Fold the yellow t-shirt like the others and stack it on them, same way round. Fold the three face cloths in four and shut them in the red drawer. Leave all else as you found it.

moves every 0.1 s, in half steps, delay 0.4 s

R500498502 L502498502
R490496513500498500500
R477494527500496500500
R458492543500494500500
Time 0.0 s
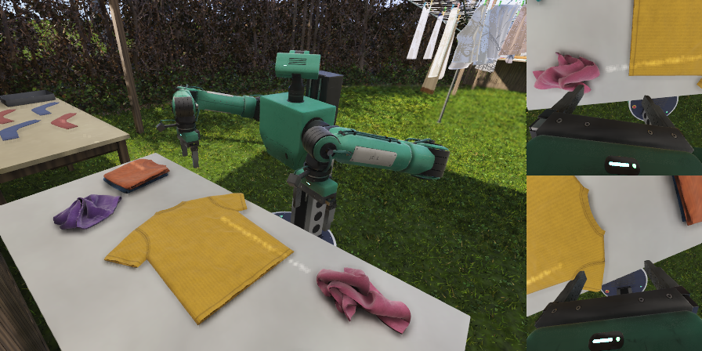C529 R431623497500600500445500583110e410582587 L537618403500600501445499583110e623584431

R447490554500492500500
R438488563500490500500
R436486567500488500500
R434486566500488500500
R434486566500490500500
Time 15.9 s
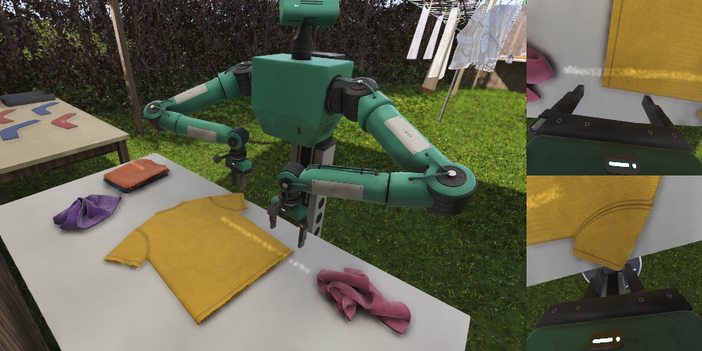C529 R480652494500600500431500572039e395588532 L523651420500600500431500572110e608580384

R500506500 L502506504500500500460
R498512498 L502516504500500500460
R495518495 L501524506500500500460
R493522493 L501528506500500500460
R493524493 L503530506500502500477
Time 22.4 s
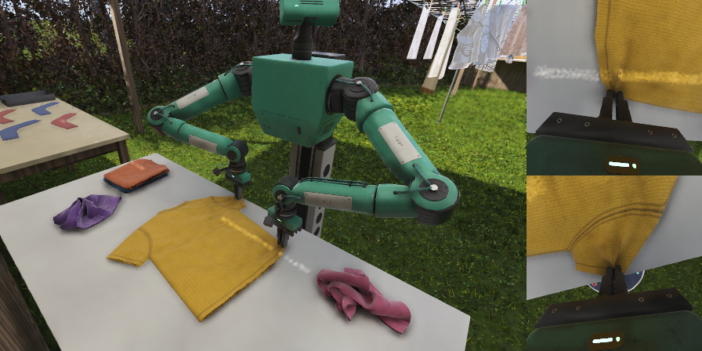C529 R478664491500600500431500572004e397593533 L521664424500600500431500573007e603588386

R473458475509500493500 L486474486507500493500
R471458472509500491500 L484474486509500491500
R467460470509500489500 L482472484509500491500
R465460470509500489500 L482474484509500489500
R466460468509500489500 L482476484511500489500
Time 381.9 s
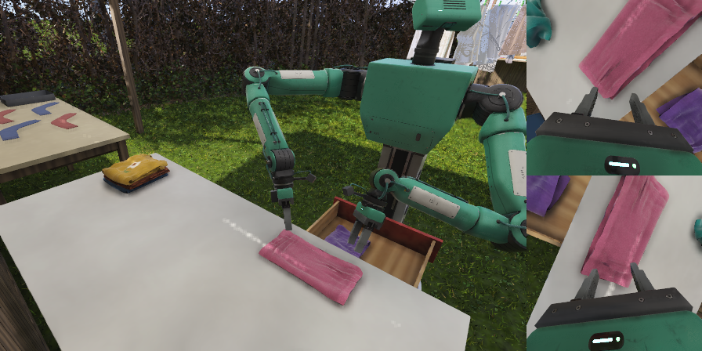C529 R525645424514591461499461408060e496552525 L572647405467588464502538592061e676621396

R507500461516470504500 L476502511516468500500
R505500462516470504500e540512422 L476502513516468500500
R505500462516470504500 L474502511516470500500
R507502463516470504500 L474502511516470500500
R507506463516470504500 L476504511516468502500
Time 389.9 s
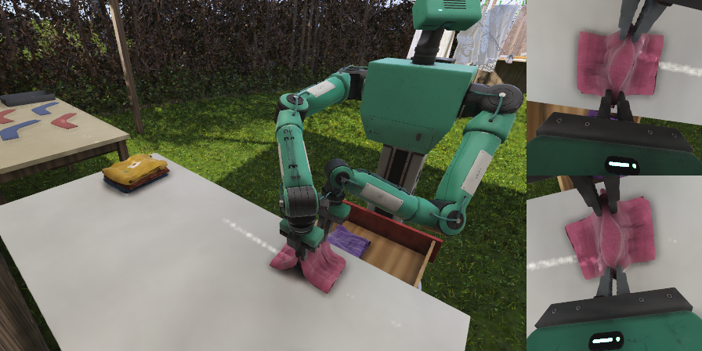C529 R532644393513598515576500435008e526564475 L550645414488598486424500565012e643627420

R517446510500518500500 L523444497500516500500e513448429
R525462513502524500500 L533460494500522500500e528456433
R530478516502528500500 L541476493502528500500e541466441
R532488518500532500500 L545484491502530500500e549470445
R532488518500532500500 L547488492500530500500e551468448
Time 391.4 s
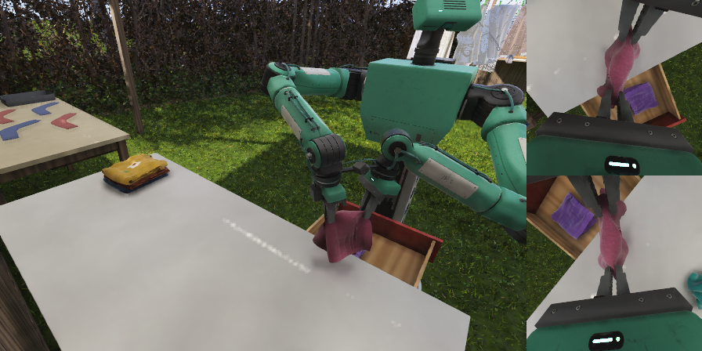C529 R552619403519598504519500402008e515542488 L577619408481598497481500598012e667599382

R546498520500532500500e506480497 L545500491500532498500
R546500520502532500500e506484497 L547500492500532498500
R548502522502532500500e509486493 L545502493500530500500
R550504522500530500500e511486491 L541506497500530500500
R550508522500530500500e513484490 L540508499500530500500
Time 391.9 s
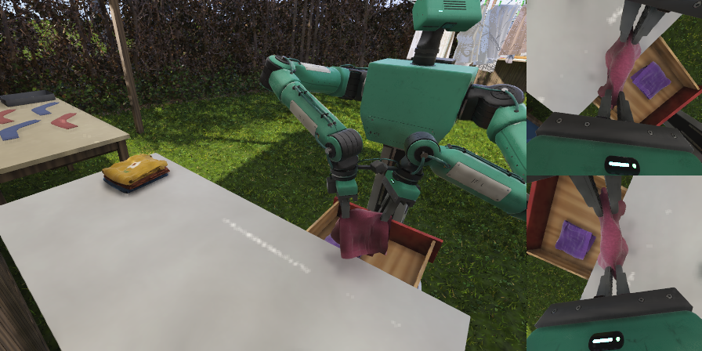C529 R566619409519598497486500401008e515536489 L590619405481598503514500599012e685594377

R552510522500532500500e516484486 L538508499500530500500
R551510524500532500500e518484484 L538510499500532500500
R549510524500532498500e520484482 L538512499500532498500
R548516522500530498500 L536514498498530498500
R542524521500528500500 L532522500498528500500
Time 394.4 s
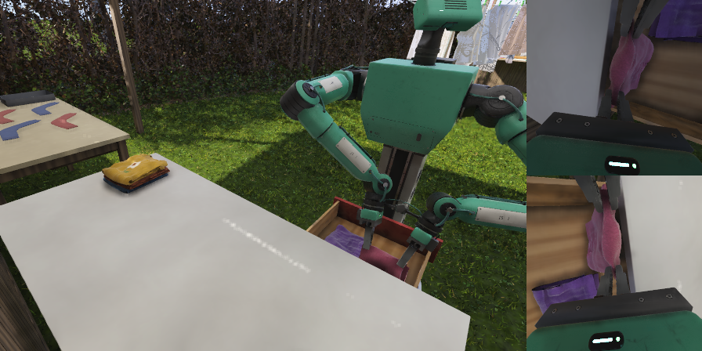C529 R591662419489589456442458430008e531553470 L611661402459589480558542569011e724607391

hold
hold
hold
hold
hold
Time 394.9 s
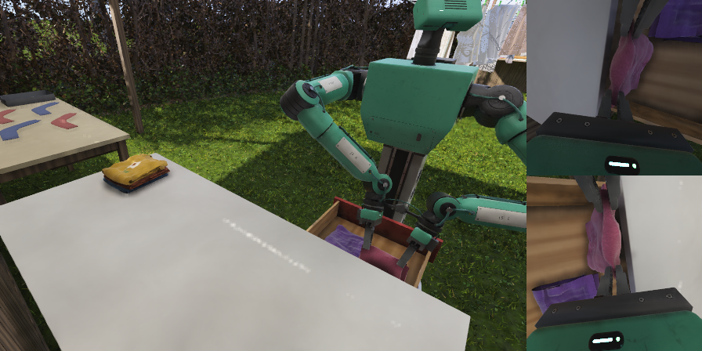C529 R591662419489589456442458430008e531553470 L611661402459589480558542569011e724607391

hold
hold
hold
R498504496496500502500e496518503 L498506496496498502500e498500498
R497512492494500503500e491538507 L499512494492496501500e498510504
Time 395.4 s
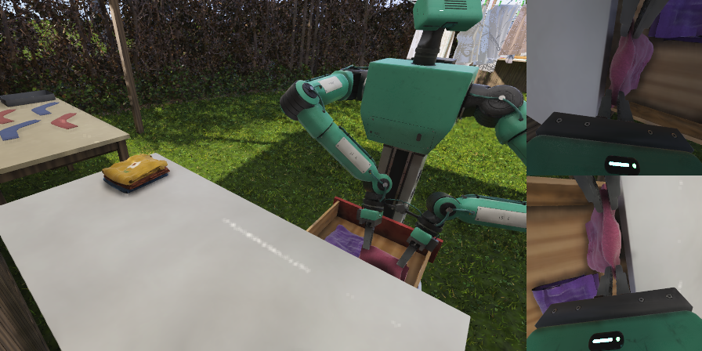C529 R591662419489589456442458430008e531553470 L611661402459589480558542569011e724607391

R504516500492500503500e489548511 L506514503492498501500
R514514514492500503500e495546507 L514514516494498503500
R521510525494500503500e504534500 L521510525496498503500
R525506529496500503500e509520495 L524508531496500503500
R524510531496500503500e511522493 L524510533
R524512531e513524494 L524510531498500502500
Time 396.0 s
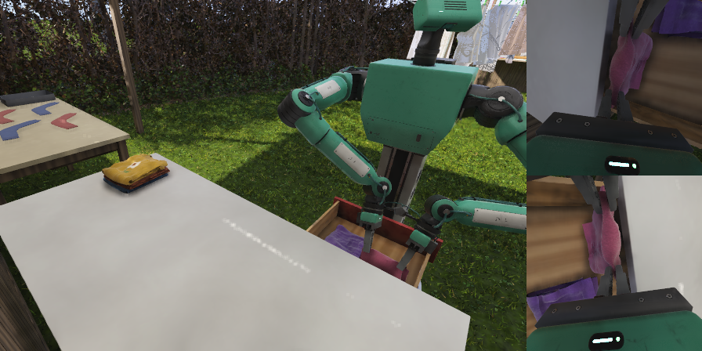C529 R592665419487586451443453432008e530562472 L612665402458587475557547568011e725609393

R522514531 L523514529
R523516529 L523518529
R523520529 L522520531500500498500
R523520529500500498500e505542507 L523520529
R521520529e496552518 L521520529
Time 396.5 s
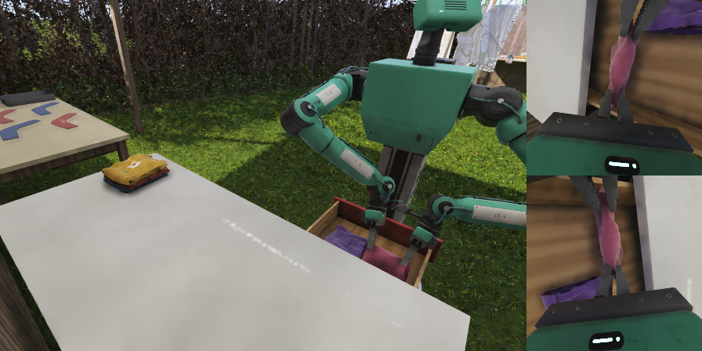C529 R599668426485585449444450434008e533569470 L619668410456586473555549567011e731610396

R521520529e500548514 L520520531
R522520531502500500500 L521520529502500498500
R523522529502500498500 L523522529
R523522529502500498500 L523522529502500498500
R523522529502500496500 L523522529504500497500
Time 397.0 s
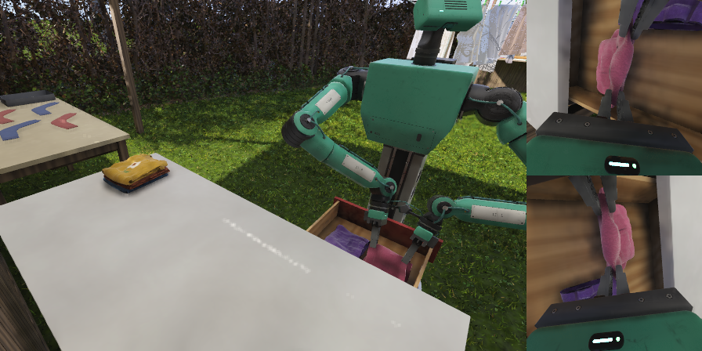C529 R605674434486585449443451433008e534580472 L625674418457586473556549567011e735612400

R523522529504500497500e505538513 L523522529504500497500
R521522527504500497500e499550524 L521522529504500497500
R519520526502500496500e502542520 L519520526
R517518524502500496500 L517518524502500496500
R516514520502500498500 L514514518
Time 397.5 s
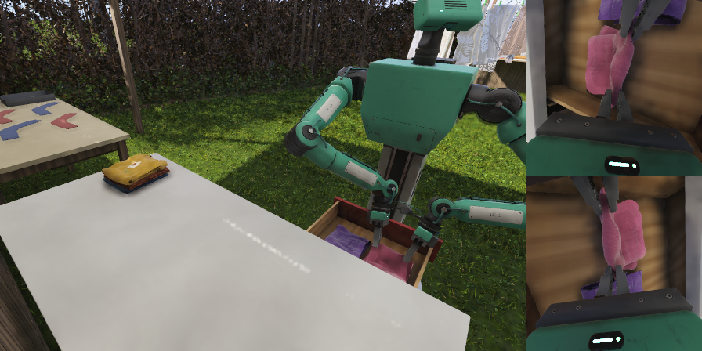C529 R611680440488587452443454432008e537587473 L631680424459588476557545569011e737613403

R512510516502500498500 L510510513502500498500
L507506509
R502500504
hold
hold
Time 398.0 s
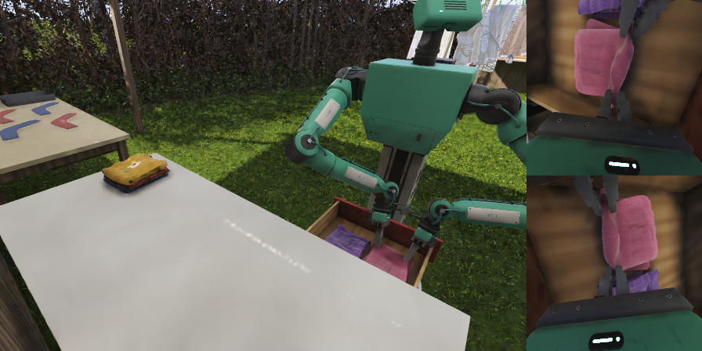C529 R616685446490588454442458431008e538596477 L635685430461589478558542570011e739614406

hold
hold
L498498504
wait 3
R503498508502500498500 L505498507502500498500
R508498515507500495500 L510496513507500495500
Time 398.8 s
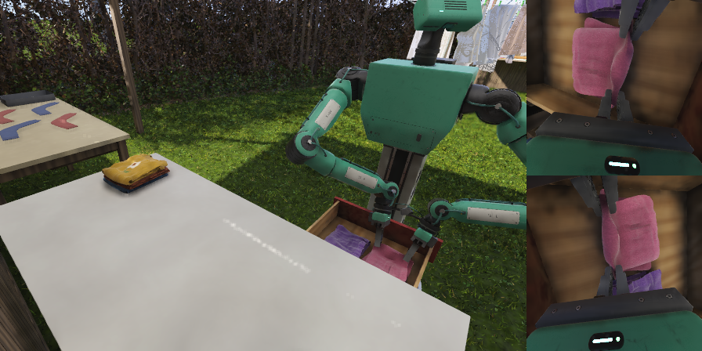C529 R617686447490589455441458431008e538597477 L636686431461590479558542570011e740614406

R516498520511500491500 L516496520509500491500
R517498524511500489500 L519496522511500489500
R519496526511500489500 L521496525511500489500
R521496527511498489500 L521498527511500491500
R521498527509498491500e502502500 L521500527509500491500
R519500526509500493500e504504500 L521500527507500493500
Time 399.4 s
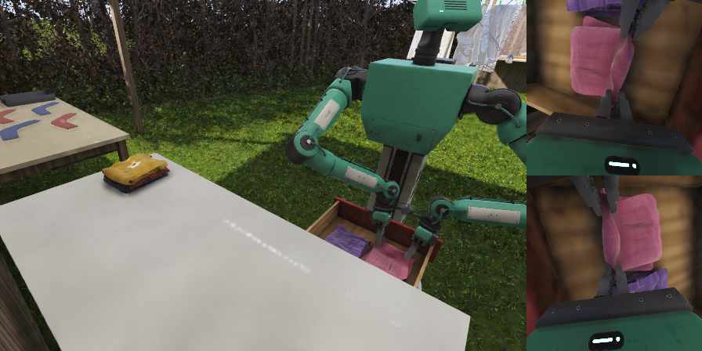C529 R619686450494592460440465428008e538597477 L638686434466592484560535572011e740614406

R515500522507500495500e504504500 L515498522507500495500
R510500515504500497500 L510498515
R505500509 L503498506502500498500
R502498504
hold
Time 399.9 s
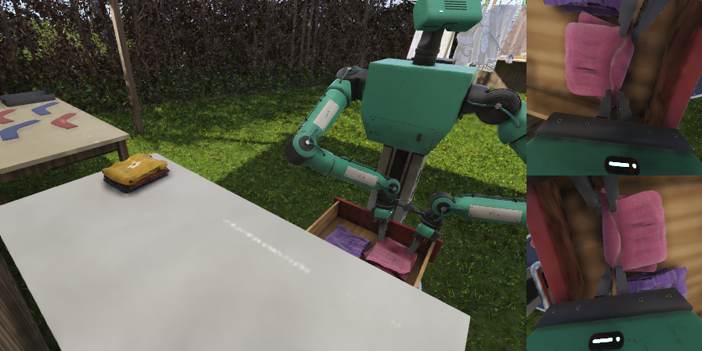C529 R624686456502595469438477425007e537599478 L644686440473596492562524574011e741613406

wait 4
R498500504
hold
hold
hold
R500500502500500500526 L502500502498500500523
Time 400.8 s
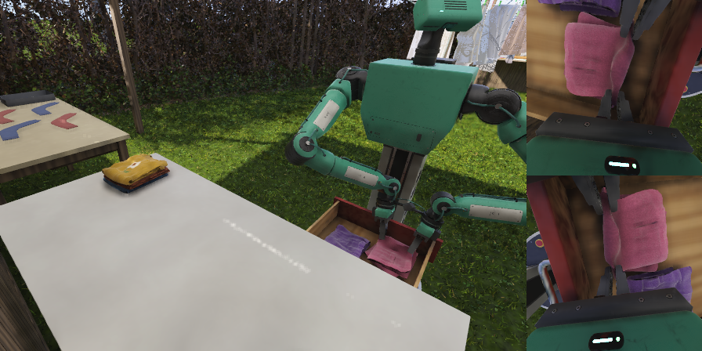C529 R625686458503595470438478425007e538599478 L645685441474596494563522575011e741612406

hold
L500498502
hold
hold
hold
R502492504 L502492504
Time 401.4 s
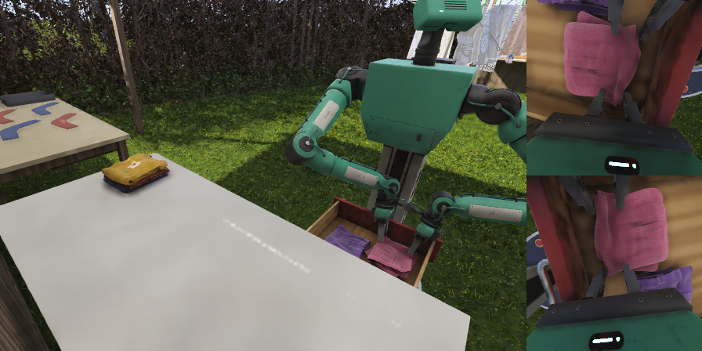C529 R625686458503595470438478425033e538599479 L645686441474596493563522575034e741613406

R505480509 L505482509
R507468511 L507470511
R507460509 L507460511
R503452504 L503450506
R498442500e492464487 L498442500
R489438489e483454488 L489440491
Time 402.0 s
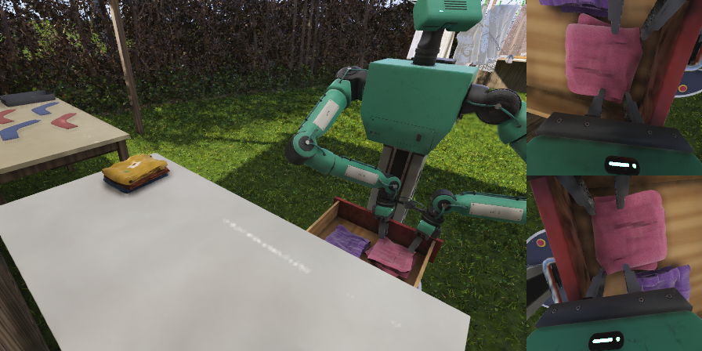C529 R626683459503595470438478425033e538599478 L646683442474596493563522575034e742612406

R479440475e477448493 L478440479
R479456477 L479454477
R489480491 L489478491
hold
hold
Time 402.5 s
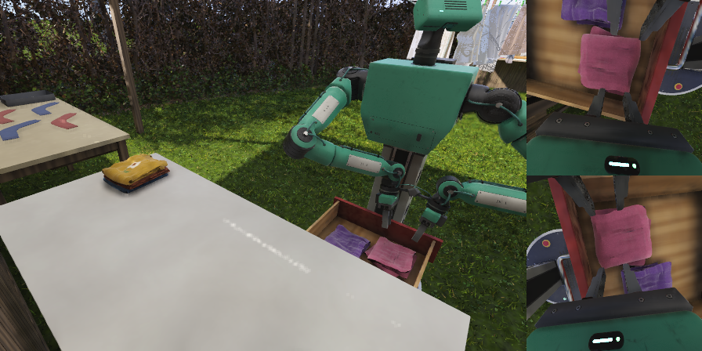C529 R625669457503595470438478425033e535591476 L645668441474596493563522575034e742609403

hold
hold
R492496497500494500490 L494496481
R485492492502486500500 L489492458
R479490487506480499500 L487490440
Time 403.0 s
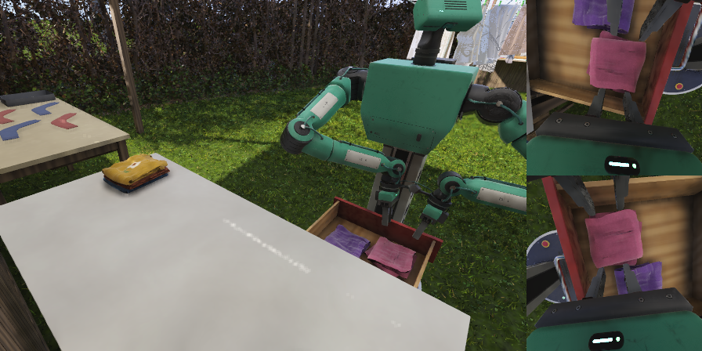C529 R623665455503595470438478425033e533586476 L643664439474596493563522575034e740608400

R478488485506478499500 L484488430
R476488485506474499500 L481486421502500500500
R476488485506472501500 L482484417
R480492485506472501500 L482484417
R483496488506472503500 L480484417
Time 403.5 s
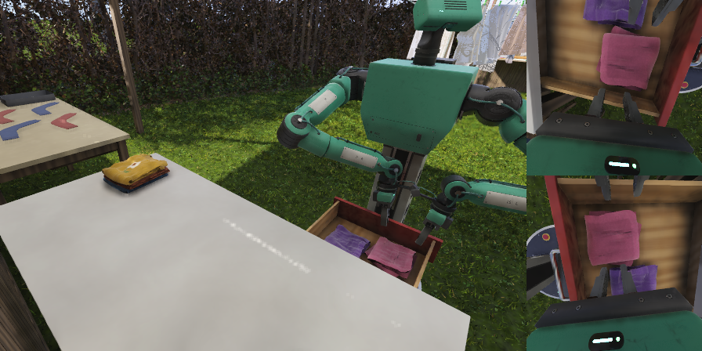C529 R619663452507596473447481418023e530581476 L640663428474596493563522575034e740603398

R487500490503472504500 L476478418498498502500
R493502493503472504500e512470485 L473472420496496502500
R495504493503472504500e510470485 L469464426494494501500
R493504493503472504500 L464458429494494501500e470492478
R491504491503474504500 L462458431492494503500e468492478
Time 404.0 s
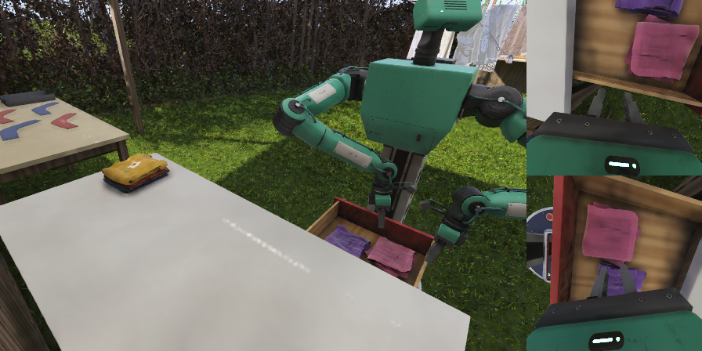C529 R614661448511598481470485406023e526569476 L635659405474596494563521575034e740595392

R493504493503472504500 L462456431492494503500
R495504493502472504500 L462456431492494503500
R493504491502472504500 L462454431492494503500
R493504493503472504500 L462456433494494503500
R493504493503472504500 L458456432494494503500
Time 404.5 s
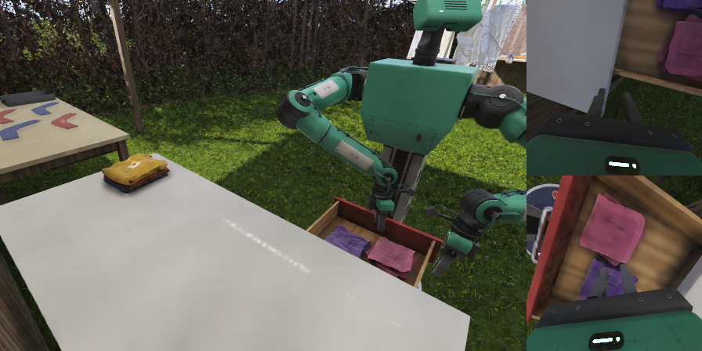C529 R612663445511599488497488401023e529561473 L625649384473595488558527577034e734592387

R493504493503472504500 L453460436492494501500
R491504491503472504500e518482486 L447464441494494501500
R493504493503472504500e518484486 L438466446494494501500
R493504491501472506500 L434466448494496503500
R493504493502472504500 L433468452496496503500
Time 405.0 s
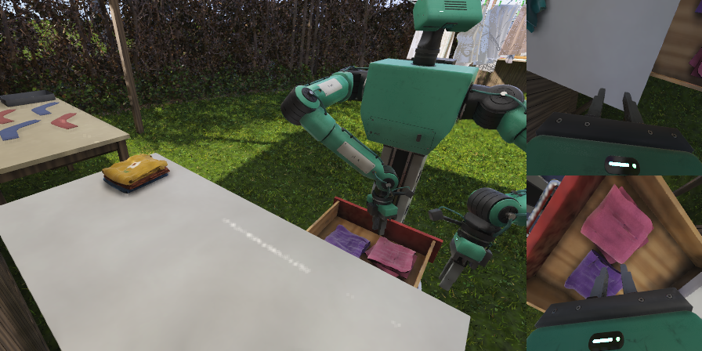C529 R610665443509599494525492403023e532557470 L614638364471594480553533578034e724591382

R493504493503472504500 L433470452496494502500
R493508493503472504500 L431468451494494501500
R493516493502474504500 L431468451494496501500
R495536493500474504500e504544498 L433470452494496501500
R495556493500474504500e500570504 L435470452496494503500
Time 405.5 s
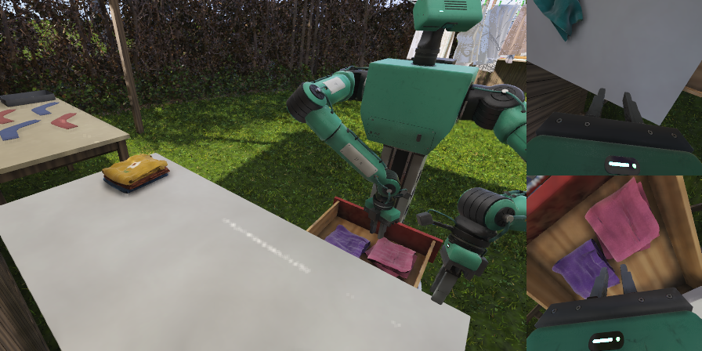C529 R608666440506600499550496414023e536554466 L597629349471592475549537579034e706592377

R497564496498478504500e495580511 L439472454496494503500
R498560498498484504500e499576512 L446474461494496501500
R500550500498488502500e498566514 L457478471
R500536500498490502500e496554516 L468482478498498502500
R500518502e497532512 L483488488498498502500
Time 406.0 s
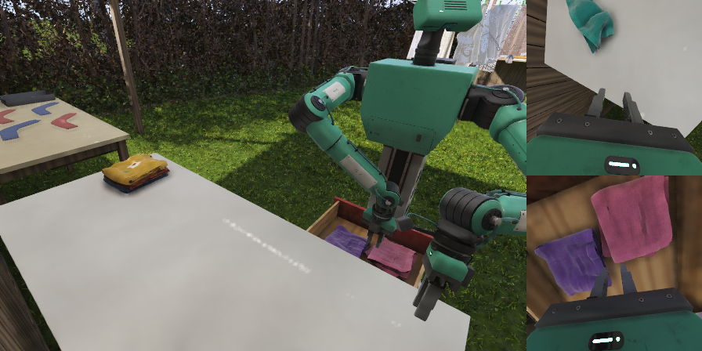C529 R606676437502600501570500429023e538562465 L578621334471591470544541580034e685589375

R500504502498498500500
hold
hold
R502512498500500500504
R505526495
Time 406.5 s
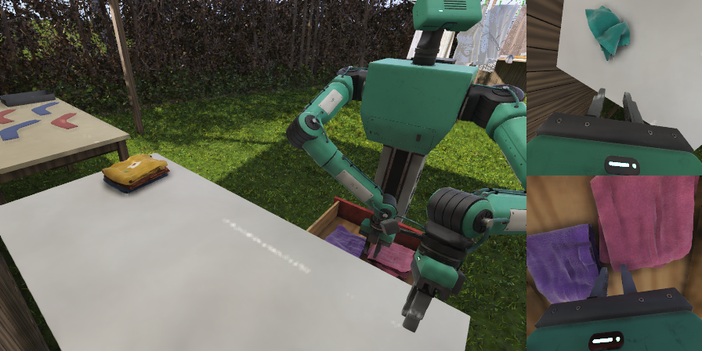C529 R606687436500600500577500436023e538577469 L569618327471590467543543580034e672585375

R506530497
R502526500e503532508
R502514502500500500500e499528510
hold
hold
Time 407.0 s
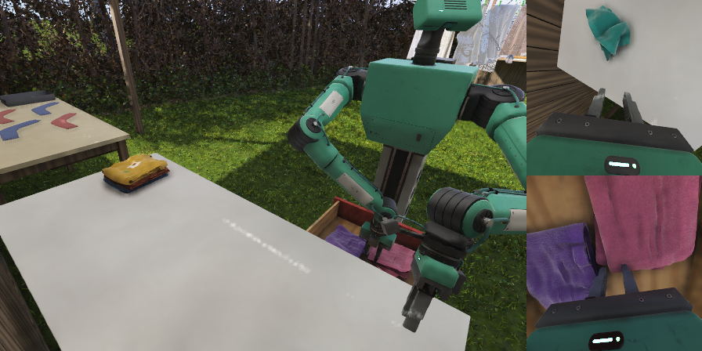C529 R607690435500600500577500436027e539580469 L569618327471590467542543580034e672585375

R500506502
R500506502500500500495
hold
R500506502500502502494
R502506500
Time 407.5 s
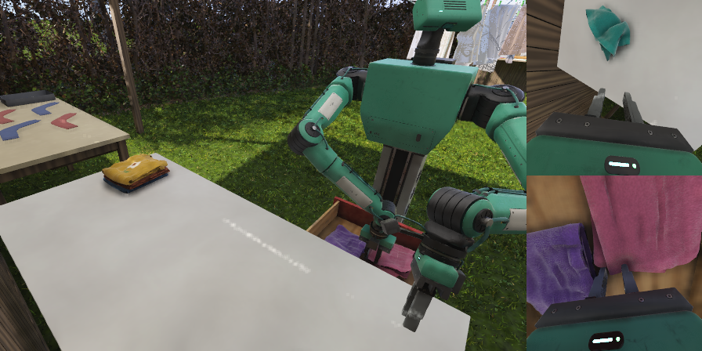C529 R607692435500600500577500436027e539584470 L569618327471590467542543580034e672585375

R504506498502500502491
R506506497502500502491
R506506499500500502495
hold
hold
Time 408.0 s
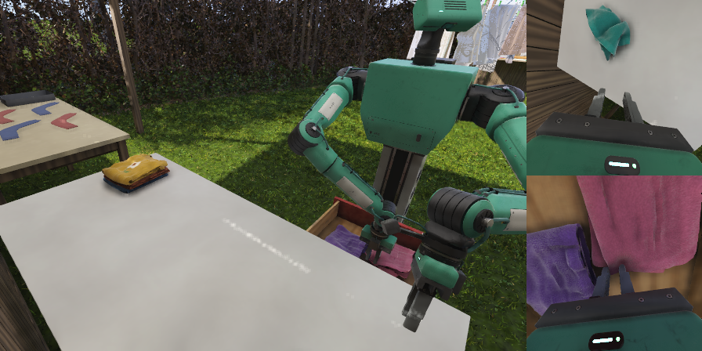C529 R608692434501600500577499436010e540584470 L569618327471590467542543580034e672585375

hold
R500494504
R497482506500502500500
R496482514500508498490
R496484520498516500500
R495490526498522500500
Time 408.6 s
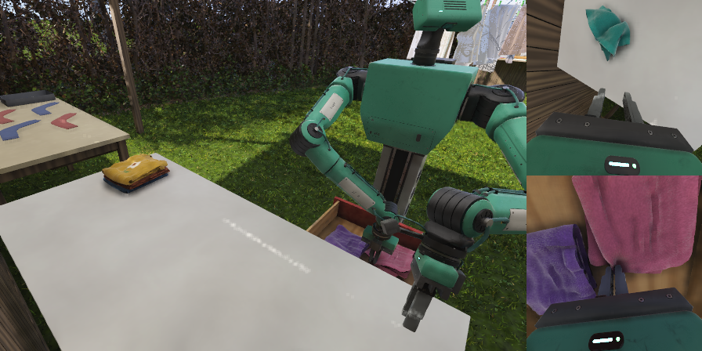C529 R609692434500600500577500436005e541584469 L569618327471590467542543580034e672585375

R497496526500524500500
R499502526500524500500
R499504522500522500500
R500502514500514500500
hold
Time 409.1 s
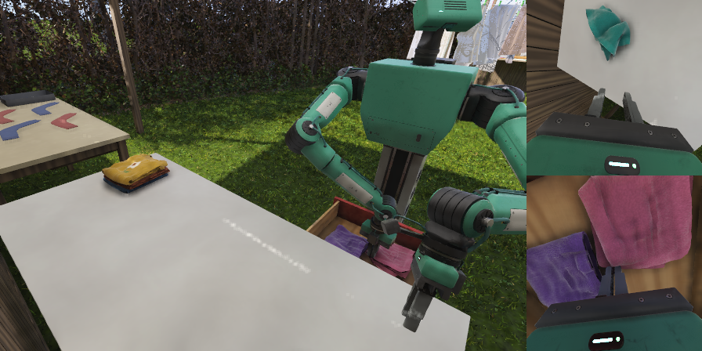C529 R608689438500600500568500426004e537583471 L569618327471590467542543580034e672585375

hold
hold
R492494501
R482490500502500500500
R480492502 L500498504
R482496502
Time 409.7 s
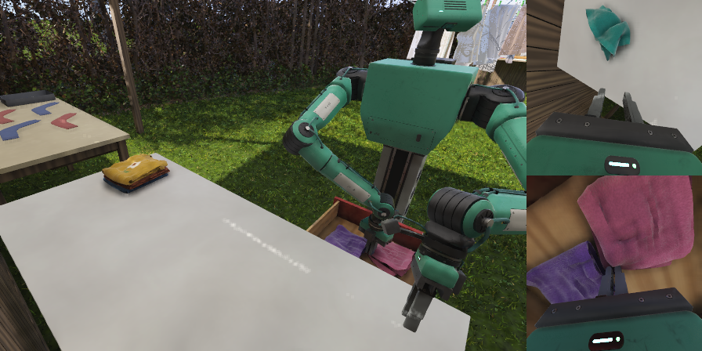C529 R608690441500600500557500418004e535585473 L569618327471590467542543580034e672585375

R488498501
hold
hold
hold
R500498502498500500522
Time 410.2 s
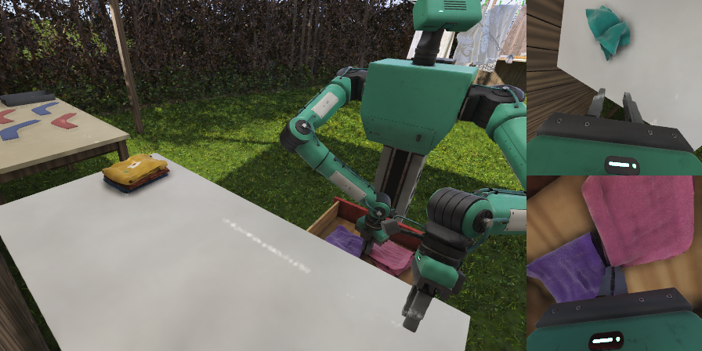C529 R603688441500600501558501418004e533583474 L569618327471590467542543580034e672585375

Re500494498
R500498502500500500500
hold
R502500504
hold
R500494502
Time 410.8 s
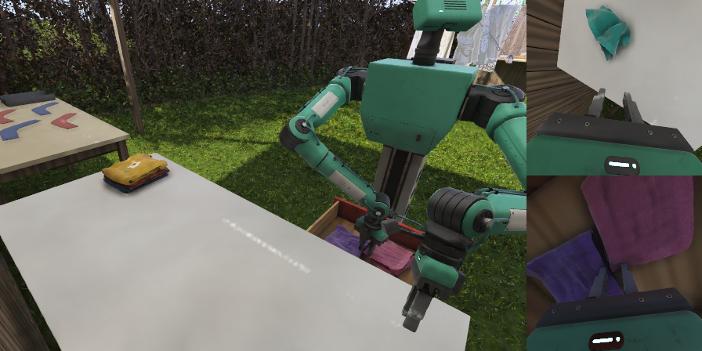C529 R603688441500600500558500418026e532583474 L569618327471590467542543580034e672585375

R500484502
R500472502
R500462502
R500450502
R500438502
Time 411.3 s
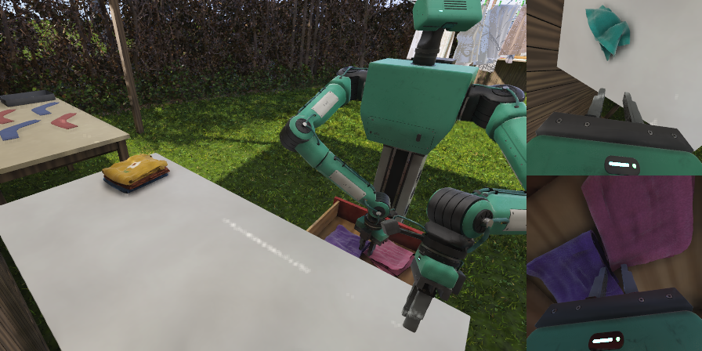C529 R603688441500600500558500418026e533582474 L569618327471590467542543580034e672585375

R500434504
R500432502
R500436502e490454499
R500446502
R500464502
